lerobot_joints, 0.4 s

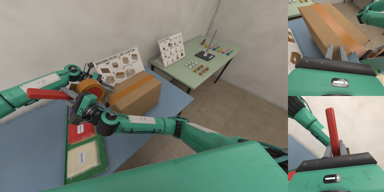R joints 40 3 -71 116 -36 -40 13, 462 233 398, 61 74 29, 35 -58 74, 22. L joints 78 42 -88 87 -45 58 -76, 619 91 243, -15 -82 -56, -98 19 0, 20. Torso joints 670. Base. Head -11 49. Camera 131 -14 698, 65 -13 -75, -20 -98 0
{"right_j1.pos": 39.6, "right_j2.pos": 2.6, "right_j3.pos": -70.8, "right_j4.pos": 116.5, "right_j5.pos": -35.5, "right_j6.pos": -40.2, "right_j7.pos": 12.6, "right_grip.pos": 20, "left_j1.pos": 77.9, "left_j2.pos": 42.3, "left_j3.pos": -87.9, "left_j4.pos": 86.7, "left_j5.pos": -44.7, "left_j6.pos": 58.3, "left_j7.pos": -75.7, "left_grip.pos": 18, "t1.pos": 670.0, "forward.pos": 0.0, "left.pos": 0.0, "turn_left.pos": 0.0, "pan.pos": -11.5, "tilt.pos": 48.7}

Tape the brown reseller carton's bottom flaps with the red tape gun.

{"right_j1.pos": 42.9, "right_j2.pos": 4.3, "right_j3.pos": -79.6, "right_j4.pos": 112.7, "right_j5.pos": -36.4, "right_j6.pos": -40.8, "right_j7.pos": 4.7, "right_grip.pos": 0, "left_j1.pos": 78.0, "left_j2.pos": 42.0, "left_j3.pos": -88.5, "left_j4.pos": 86.7, "left_j5.pos": -45.4, "left_j6.pos": 58.0, "left_j7.pos": -75.2, "left_grip.pos": 18, "t1.pos": 669.6, "forward.pos": 0.0, "left.pos": -0.1, "turn_left.pos": 0.0, "pan.pos": -11.5, "tilt.pos": 48.6}
